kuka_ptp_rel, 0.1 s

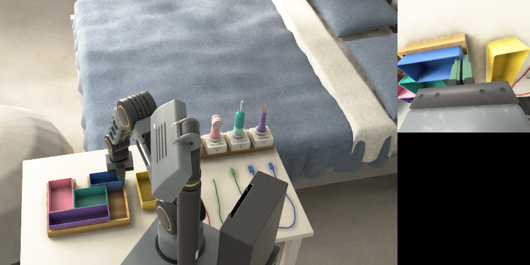R joints 28 43 110 0 26 20, 438 -198 859, 1 0 -100, -75 -67 0, 2. Torso joints 563. Base. Camera -405 783 2334, 34 -63 -70, -87 -49 3

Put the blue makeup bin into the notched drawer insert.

PTP_REL {A1 -0.09, A2 0.33, A3 -0.06, A4 -0.03, A5 -0.27, A6 0.12}
GRIP(0.3)
